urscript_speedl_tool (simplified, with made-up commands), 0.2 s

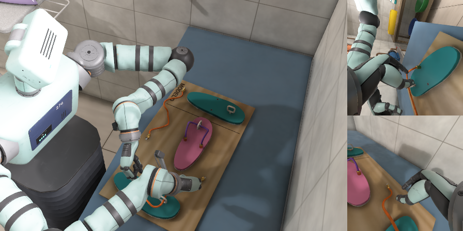R 75 975 523, 4 89 46, 99 2 -14, 10, tips 13 23 105, 13 55 105, 5 37 62. L -83 972 547, 44 87 -21, 33 6 94, 11, tips 13 -23 105, 13 -56 106, 6 -36 62. Base. Camera 1874, 2 78 63, 100 -3 0

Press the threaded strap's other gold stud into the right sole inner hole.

right: speedl(in_tool([0.042, 0.025, 0.020, -0.35, -0.11, 0.64]), a=5)
right: rq_move(223)
right: set_thumb([0.000, 0.000, 0.000])
right: set_index([0.000, 0.000, 0.000])
right: set_middle([0.000, 0.000, 0.000])
left: speedl(in_tool([0.011, 0.048, -0.006, 0.36, -0.27, 0.54]), a=5)
left: rq_move(222)
left: set_thumb([0.000, 0.000, 0.000])
left: set_index([0.000, 0.000, 0.000])
left: set_middle([0.000, 0.000, 0.000])
set_base([0.000, 0.000, 0.00])
